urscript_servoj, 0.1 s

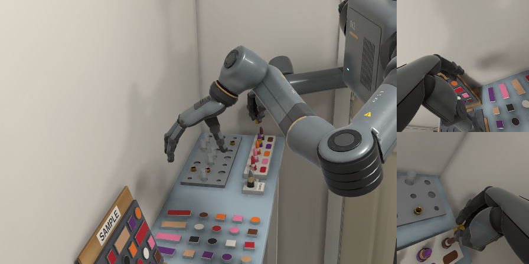R joints -43 30 7 128 -4 -72 75, 284 -504 89, 0 0 -100, 40 -91 0, 8, tips 17 35 123, 25 60 124, 6 58 124, -13 42 57. L joints 49 54 -58 131 34 -90 79, 513 76 274, 0 0 -100, -100 0 0, 96, tips 17 13 122, 29 -106 123, 6 -107 125, -18 -107 121. Torso joints 823. Base. Camera 551 1168 821, -4 -91 -42, -100 6 -4
servoj([-0.7551, 0.5282, 0.1284, 2.2263, -0.0641, -1.2479, 1.3006]) # right
rq_move(234) # right
set_thumb([0.017, 0.035, 0.123]) # right
set_index([0.025, 0.060, 0.124]) # right
set_middle([0.006, 0.058, 0.124]) # right
set_ring([-0.013, 0.042, 0.057]) # right
servoj([0.8517, 0.9436, -1.0081, 2.2926, 0.5913, -1.5689, 1.3791]) # left
rq_move(0) # left
set_thumb([0.017, 0.013, 0.122]) # left
set_index([0.029, -0.106, 0.123]) # left
set_middle([0.006, -0.107, 0.125]) # left
set_ring([-0.018, -0.107, 0.121]) # left
set_torso([0.823])
set_base([0.000, 0.000, 0.0000])

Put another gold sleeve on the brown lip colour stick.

servoj([-0.7944, 0.5129, 0.1211, 2.2405, -0.0803, -1.2262, 1.3066]) # right
rq_move(255) # right
set_thumb([0.018, 0.045, 0.119]) # right
set_index([0.025, 0.054, 0.123]) # right
set_middle([0.006, 0.054, 0.122]) # right
servoj([0.8542, 0.9411, -1.0084, 2.2886, 0.5927, -1.5691, 1.3780]) # left
set_torso([0.822])
set_base([0.000, 0.000, 0.0004])
